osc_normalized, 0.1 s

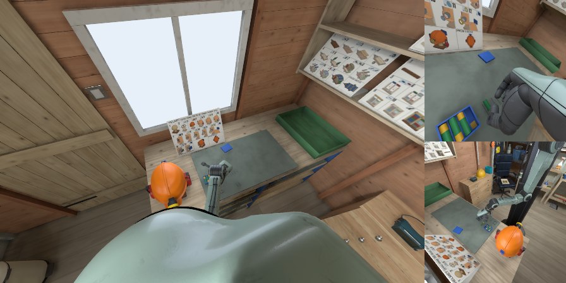R 412 -344 80, 8 12 -99, 25 -96 -9, 7, tips 22 38 129, 24 75 131, 8 53 90, -13 48 80. Base. Head -36 52. Camera 91 -44 981, 50 -36 -78, -59 -81 0

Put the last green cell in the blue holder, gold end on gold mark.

[-0.011, -0.015, -0.008, 0.002, 0.000, -0.172, 0.88, 0.000, 0.000, 0.000, 0.000, 0.000, 0.000, 0.000, 0.000, 0.000, 0.000, 0.000, 0.000, 0.000, 0.000, 0.000, 0.000, 0.000]
